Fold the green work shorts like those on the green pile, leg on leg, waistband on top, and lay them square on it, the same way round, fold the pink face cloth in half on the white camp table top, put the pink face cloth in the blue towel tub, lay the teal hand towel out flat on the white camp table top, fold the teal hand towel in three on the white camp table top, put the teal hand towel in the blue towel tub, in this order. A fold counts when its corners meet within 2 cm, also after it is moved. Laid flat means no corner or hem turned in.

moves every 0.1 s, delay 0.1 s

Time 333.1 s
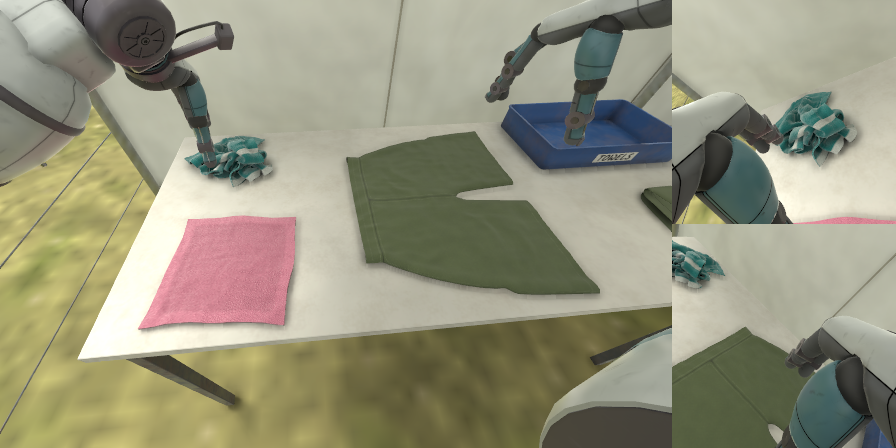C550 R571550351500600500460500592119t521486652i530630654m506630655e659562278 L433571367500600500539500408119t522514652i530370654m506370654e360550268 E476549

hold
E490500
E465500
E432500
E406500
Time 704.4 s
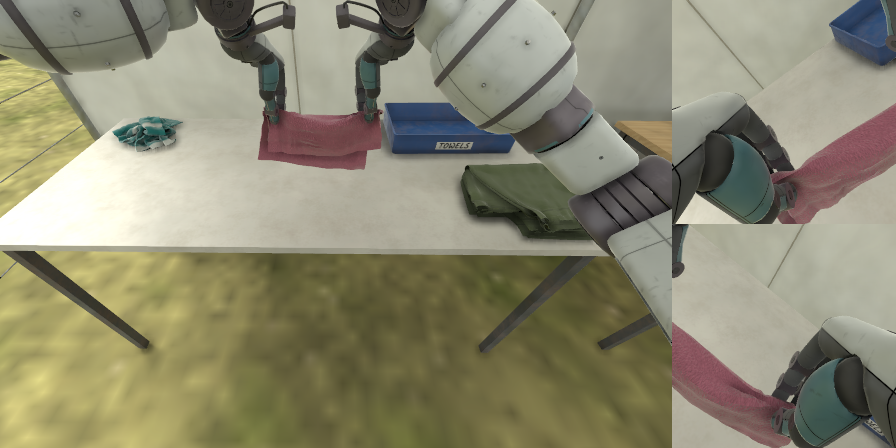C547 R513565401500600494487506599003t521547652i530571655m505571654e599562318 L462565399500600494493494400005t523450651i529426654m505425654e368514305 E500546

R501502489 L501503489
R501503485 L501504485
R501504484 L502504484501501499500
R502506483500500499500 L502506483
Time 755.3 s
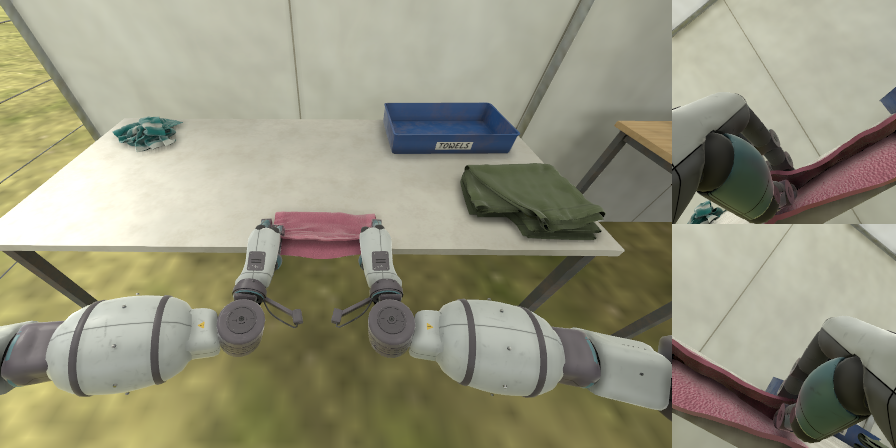C547 R515628363501557582501418557000t518551653i526566655m506563654e626604273 L459629364501557582499582443000t522449652i531432655m506435653e351588271 E500546

R500501497 L500502496
R500500497 L500502495
R500501496 L500502495
R500501496 L500501495
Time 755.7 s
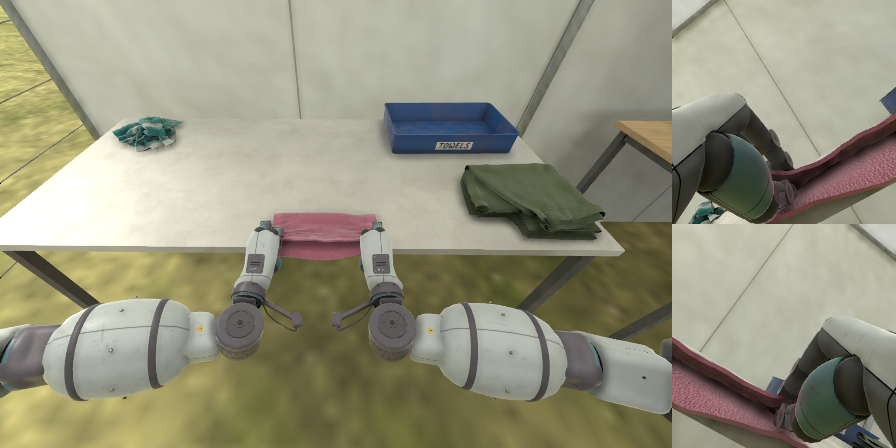C547 R515628362501557582501418557000t518551653i526566655m506563654e626605272 L458629363501557582499582443000t522449652i531432655m506435653e351589270 E500546

R500501497
L500502499
hold
hold
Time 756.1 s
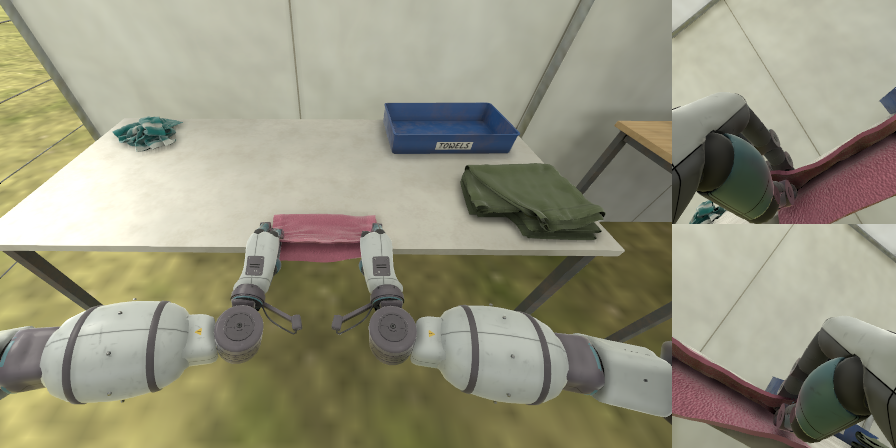C547 R515629360501557582501418557000t518551653i526566655m506563654e626605272 L459629362501557582499582443000t522449652i531432655m506436653e350589270 E500546

hold
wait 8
R500499499502501500500 L500500497502500500500
R500498498505501500500 L500499495504500500500
R500497498507500500500 L500498494507500500500
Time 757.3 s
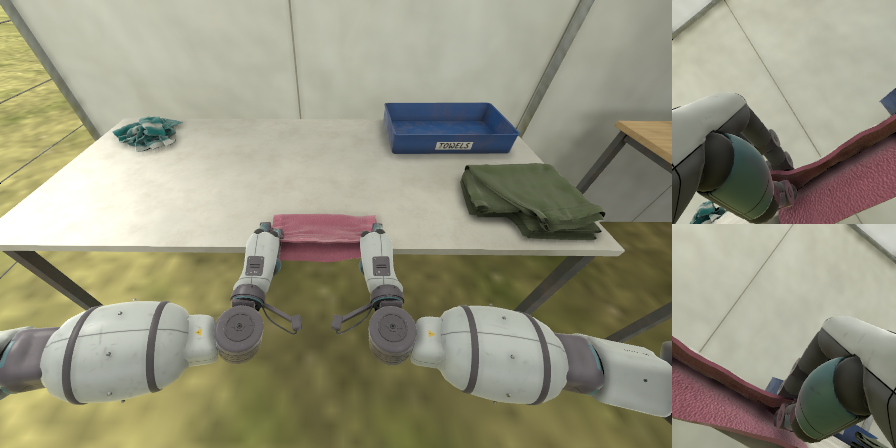C547 R515628360502557582501418557000t518551653i526566655m506563654e626605272 L459628361501556583499583444000t522450652i531432655m506436653e350589269 E500546

R500497498508500500500 L500498494508500500500
R500499496509500500500 L501500493509500500500
R499501495510500500500e497505498 L501501492510500500500
R500503495510500500500e497505499 L500502492510500500500
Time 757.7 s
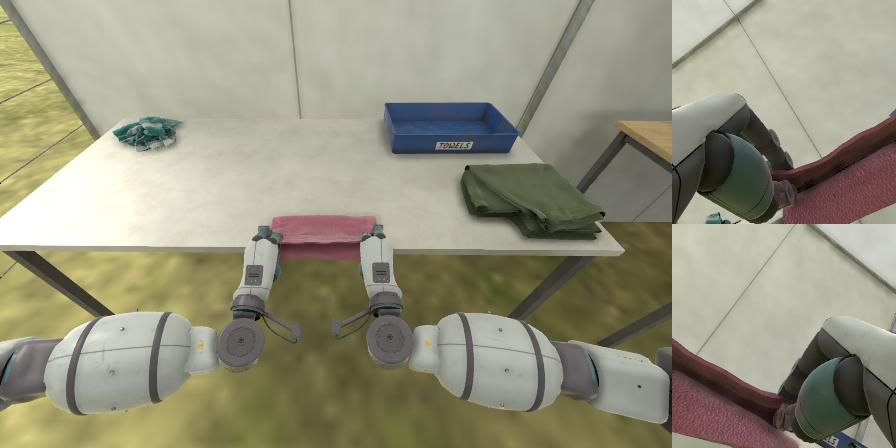C547 R515627359502547588501412547000t518550653i526566655m506563654e625607270 L459627359501547588499588453000t522450652i531432655m506436653e351592268 E500546

R500503495510500500500e496506498 L499502494510500500500
R500503494510500500500 L500503495510500500500
R500503493509500499500 L500503495509500500500e505506501
R500503494508500500500 L500504495507500500500
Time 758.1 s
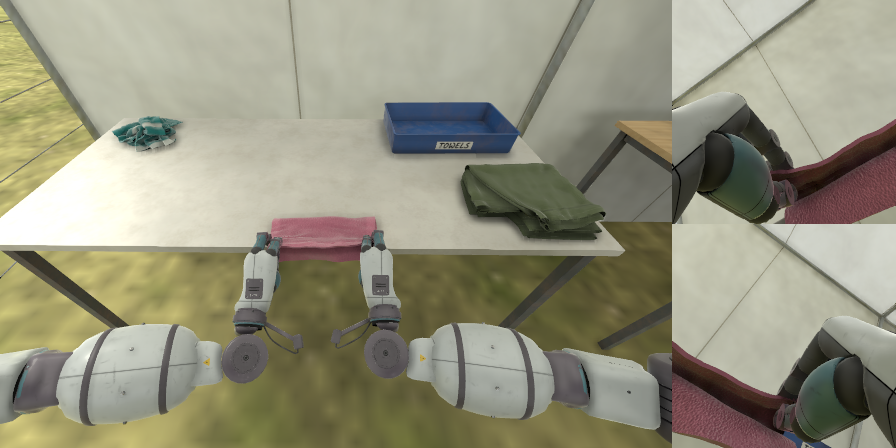C547 R515627357502533594501406533000t518550653i526566655m506563654e624610269 L459627356501533594499594467000t522449652i531432655m506435653e353596266 E500546

R500502496507500500500 L500502497506500500500
R499502497 L500502498
hold
hold
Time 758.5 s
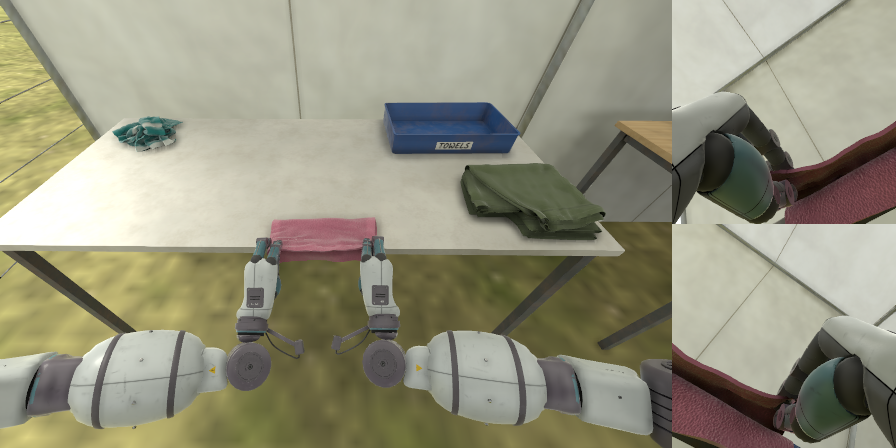C547 R515628355502525597500403525000t518550653i526566655m506563654e623612268 L459628354502525597499597475000t522449652i531432655m506435653e354598267 E500546

hold
hold
R501500500 L500500500501500500500
Rt505522492i503480493m500494497 L500499500t502483493i499515494m500504498
Rt504510496i503490496m500500499 Lt500494498i499506497m500499500
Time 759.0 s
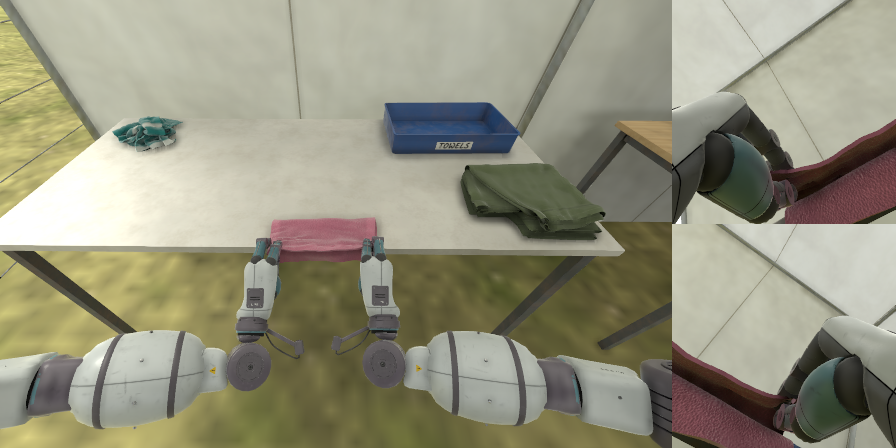C547 R515628355502525597500403525000t518550653i526566655m506563654e623612268 L459628354502525597499597475000t522449652i531432655m506435653e354598267 E500546

Rt503503499i502497498m500502500 Lt500502501i499500499m500496501
Rt501499499i499505499m500506500 Lt499508501i499495499m500491501
R501500500501500500500t502504499i500506501m500503501 L500499501501500500500t500506501i499499499m500494501
Rt503501499i500510500m500505501 Lt500508501i500495500m500493501
